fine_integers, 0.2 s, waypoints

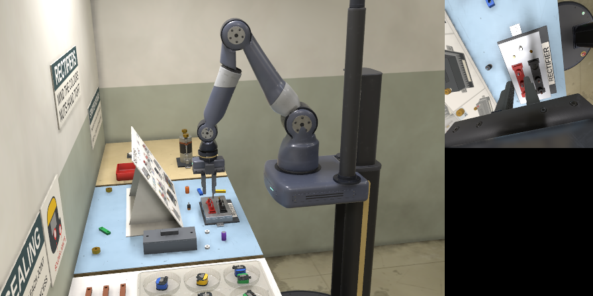R 376 -38 87, 1 0 -100, -100 0 -1, 22. Base. Camera 562 1568 771, -14 -94 -31, -99 15 -2
37575,-3807,8680,-22149,22200,-68,2230,0,0,0

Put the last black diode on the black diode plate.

41039,-5536,8140,-23736,20500,-57,2230,-10,7,1
